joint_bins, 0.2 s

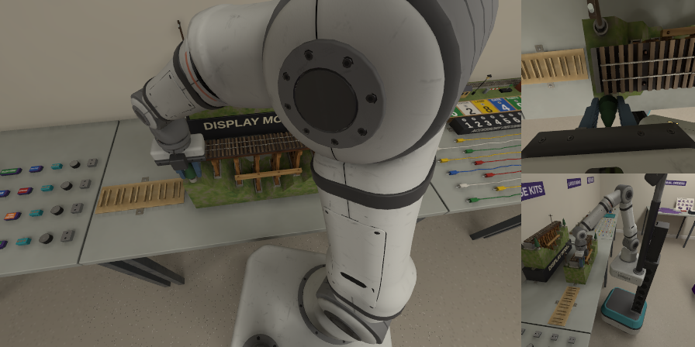R joints -61 15 113 0 52 43, 282 400 180, 0 0 -100, 31 -95 0, 31. Torso joints 503. Base. Head 10 57. Camera -7 162 672, 54 10 -84, 17 -98 0

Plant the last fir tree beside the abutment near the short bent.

128 129 128 128 127 128 57 128 128 128 128 128 128
